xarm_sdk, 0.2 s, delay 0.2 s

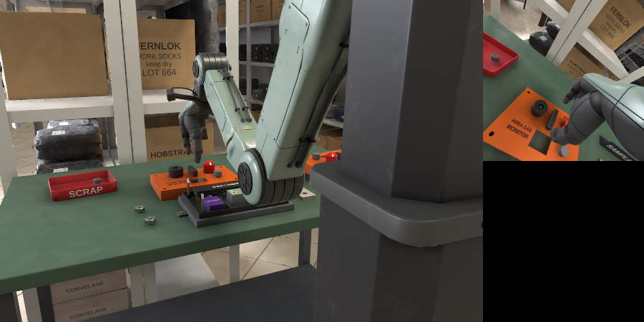R 682 59 92, 0 0 -100, 100 5 0, 43, tips 19 13 148, 19 98 150, 8 52 89, -13 48 80. Base. Camera -326 281 367, 90 -33 -28, -34 -94 0
arm.set_servo_cartesian([682.4, 59.3, 92.1, 180.0, 0.0, 93.0])
arm.set_gripper_position(315)
arm.move_thumb(19.3, 13.5, 148.3)
arm.move_index(19.5, 98.3, 149.7)
arm.move_middle(7.8, 52.3, 89.2)
arm.move_ring(-13.3, 48.4, 79.7)
base.move(0.0, 0.0, 0.0)

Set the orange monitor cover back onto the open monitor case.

arm.set_servo_cartesian([681.7, 59.2, 65.8, 180.0, 0.0, 93.5])
arm.move_thumb(19.3, 13.6, 148.3)
arm.move_index(19.5, 98.4, 149.7)
arm.move_middle(8.3, 52.3, 89.4)
arm.move_ring(-13.3, 48.3, 79.1)
